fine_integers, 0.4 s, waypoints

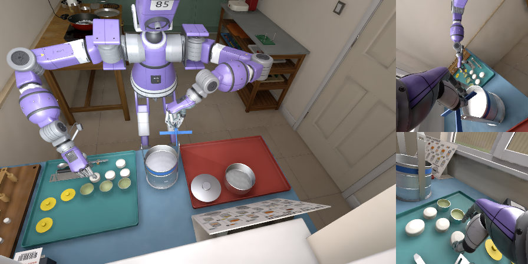R 437 -314 68, -3 28 -96, 94 34 7, 33, tips 15 14 124, 15 80 125, 6 43 75, -10 40 66. L 410 47 278, 26 -8 -96, 1 100 -8, 0, tips 15 -38 125, 24 -50 126, 7 -53 125, -10 -42 56. Base. Camera 990 -51 879, -65 22 -73, 22 97 10
43717,-31404,6844,-16714,-24184,-3179,3303,1477,1358,12391,1484,7992,12538,619,4329,7456,-998,4041,6602,41028,4735,27783,41,28767,-1210,0,1504,-3814,12459,2369,-5046,12579,678,-5271,12497,-991,-4215,5610,0,0,0

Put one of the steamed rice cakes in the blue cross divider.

43729,-31417,6844,-16711,-24181,-3191,3297,1482,1360,12392,1485,8008,12539,617,4330,7465,-1000,4035,6525,42553,-1044,27260,174,28775,-1343,0,1605,-5033,12048,2205,-4517,12329,611,-4734,12235,-986,-4135,5655,1,-5,0
